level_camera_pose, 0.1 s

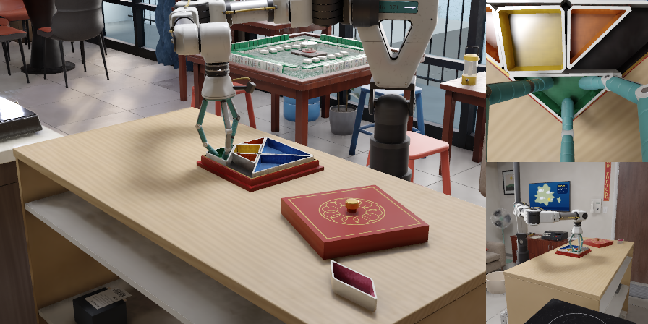R -63 614 1731, 3 100 -2, -62 0 -78, 31, tips 0 -27 199, 21 12 199, -12 8 200. Base. Camera 652, 0 35 94, 100 1 0
R484654683503600498438500422031t500500500i500500500m500500500 B500500500

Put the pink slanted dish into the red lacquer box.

R484648682503600498438500422027t500506500i496498500m498500499
